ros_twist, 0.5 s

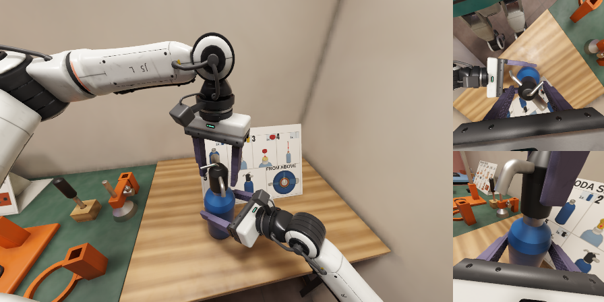R 417 134 128, 34 83 -44, 93 -38 0, 93. L 411 122 260, -1 0 -100, 12 99 0, 76. Base. Camera 153 24 542, 77 23 -60, 28 -96 0

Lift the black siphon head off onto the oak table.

right_twist: {linear: {x: 0.000, y: 0.000, z: 0.000}, angular: {x: 0.00, y: 0.00, z: 0.00}}
right_gripper: {position: 0.083}
left_twist: {linear: {x: 0.000, y: 0.000, z: -0.021}, angular: {x: 0.00, y: 0.00, z: -0.01}}
left_gripper: {position: 0.036}
cmd_vel: {linear: {x: 0.000, y: 0.000}, angular: {z: 0.000}}
